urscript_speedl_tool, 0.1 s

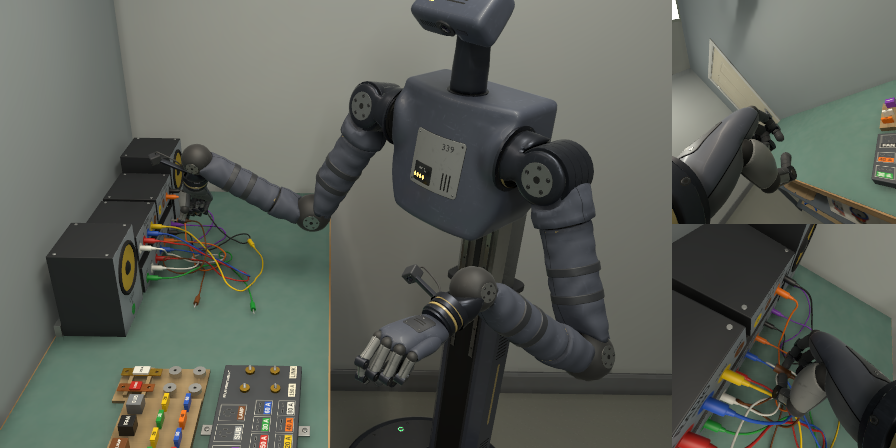R -378 816 1464, -23 94 -26, -1 26 96, 2, tips 19 34 106, 19 57 108, 6 46 62, -10 43 55, -22 42 50. L 67 665 710, -44 82 -37, 62 58 53, 9, tips 18 -30 106, 18 -65 108, 7 -43 74, -10 -40 66, -21 -39 59. Base. Camera 929, 1 48 88, 100 -2 0

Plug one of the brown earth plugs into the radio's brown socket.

speedl(in_tool([0.113, 0.006, 0.016, -0.05, -0.10, -0.09]), a=5) # right
rq_move(254) # right
set_thumb([0.000, 0.000, 0.000]) # right
set_index([0.000, 0.000, 0.000]) # right
set_middle([0.000, 0.000, 0.000]) # right
set_ring([0.000, 0.000, 0.000]) # right
set_little([0.000, 0.000, 0.000]) # right
speedl(in_tool([0.000, 0.000, 0.000, 0.00, 0.00, 0.00]), a=5) # left
rq_move(230) # left
set_thumb([0.000, 0.000, 0.000]) # left
set_index([0.000, 0.000, 0.000]) # left
set_middle([0.000, 0.000, 0.000]) # left
set_ring([0.000, 0.000, 0.000]) # left
set_little([0.000, 0.000, 0.000]) # left
set_base([0.000, 0.000, 0.00])
